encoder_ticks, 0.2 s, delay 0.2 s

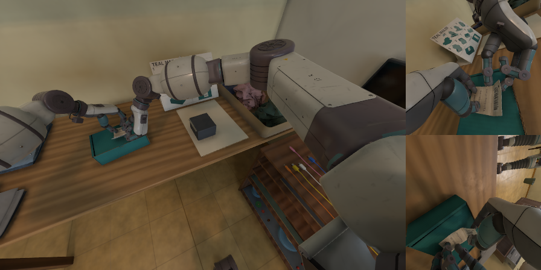R joints 118 27 -104 87 124 -50 -166, 764 118 114, 40 76 -51, -80 2 -60, 5, tips 22 40 153, 24 75 155, 9 55 93. L joints 98 44 -73 85 89 -53 -22, 837 155 95, 1 -3 -100, -55 83 -4, 24, tips 22 -36 152, 30 -81 155, 6 -80 154. Torso joints 405. Base. Camera 215 -33 593, 60 -27 -76, -42 -91 0
3386,2352,868,3041,3461,1482,156,5,22,40,153,24,75,155,9,55,93,3164,2551,1216,3018,3058,1441,1796,24,22,-36,152,30,-81,155,6,-80,154,405,0,0,2048

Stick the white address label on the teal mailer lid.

3381,2353,876,3041,3454,1477,159,10,22,37,153,23,80,155,9,55,92,3153,2552,1217,3014,3059,1453,1783,15,22,-44,150,30,-73,153,6,-77,153,404,0,0,2048
